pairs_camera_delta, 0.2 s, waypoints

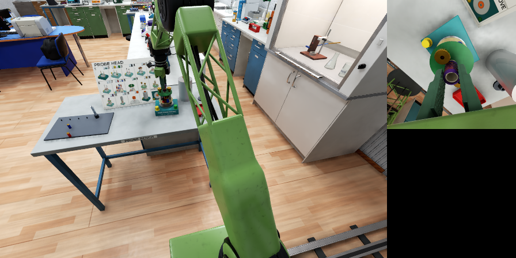R -180 -254 1008, 0 73 69, 16 -68 72, 24. Base. Camera 679, 0 -73 -69

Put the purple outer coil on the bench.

position x=+0 y=-21 z=-20 rotation rx=+0.1 ry=+0.0 rz=+0.0 grip=-3 | base forward=+0 left=+0 turn_left=+0.0
